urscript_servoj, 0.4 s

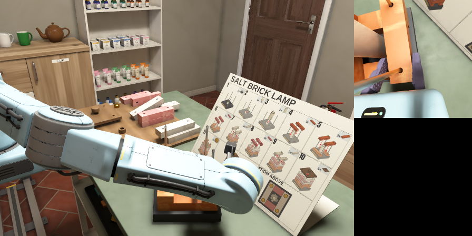R joints 77 88 65 48 -51 93 50, 506 -470 73, 39 60 -69, 84 -54 1, 49. Torso joints 575. Base. Camera 119 -842 544, 51 73 -46, 83 -56 2
servoj([1.3473, 1.5291, 1.1354, 0.8431, -0.8983, 1.6236, 0.8685])
rq_move(82)
set_torso([0.575])
set_base([0.000, 0.000, 0.0000])

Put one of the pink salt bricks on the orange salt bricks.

servoj([1.3493, 1.5188, 1.1324, 0.8313, -0.8970, 1.6476, 0.8545])
set_base([0.000, 0.000, -0.0001])
